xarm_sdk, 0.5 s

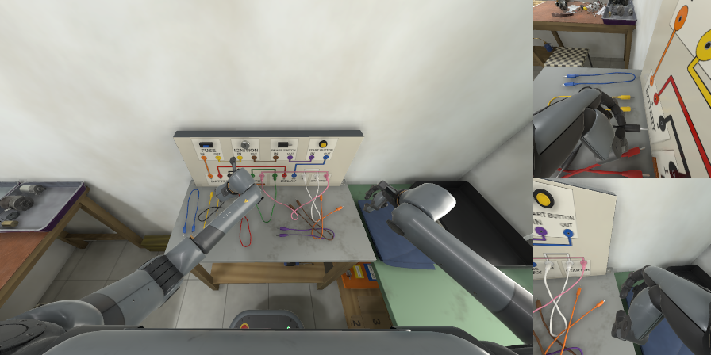R 475 -351 168, 12 35 -93, 82 -56 -11, 11, tips 18 27 107, 26 65 109, 6 44 75, -13 40 67. L 617 168 55, 59 -11 -80, 30 -89 34, 0, tips 16 -37 107, 24 -53 108, 6 -45 63, -14 -42 56. Base. Head 0 49. Camera 129 0 699, 66 0 -75, 0 -100 0
right.set_servo_cartesian([475.3, -350.9, 167.8, -173.5, -20.7, 53.3])
right.set_gripper_position(96)
right.move_thumb(17.7, 27.0, 107.3)
right.move_index(25.6, 65.2, 108.9)
right.move_middle(5.6, 43.5, 74.9)
right.move_ring(-13.1, 40.0, 66.8)
left.set_servo_cartesian([617.4, 168.1, 54.7, 157.1, -29.6, 30.3])
left.set_gripper_position(0)
left.move_thumb(16.1, -37.0, 106.7)
left.move_index(24.5, -52.5, 107.7)
left.move_middle(5.6, -45.0, 63.2)
left.move_ring(-13.5, -42.4, 56.4)
base.move(0.0, 0.0, 0.0)
head.move(0.1, 48.7)

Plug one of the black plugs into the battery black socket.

right.set_servo_cartesian([474.9, -350.8, 167.9, -173.5, -20.7, 53.3])
right.move_thumb(17.7, 26.9, 107.3)
right.move_index(25.4, 65.4, 108.5)
right.move_middle(5.6, 44.1, 75.7)
right.move_ring(-13.3, 39.9, 66.5)
left.set_servo_cartesian([626.3, 168.0, 57.1, 155.7, -27.2, 33.8])
left.set_gripper_position(4)
left.move_thumb(18.2, -43.8, 103.0)
left.move_index(24.1, -45.8, 104.0)
left.move_middle(5.6, -45.0, 63.1)
left.move_ring(-13.4, -42.5, 56.3)
head.move(0.2, 48.7)
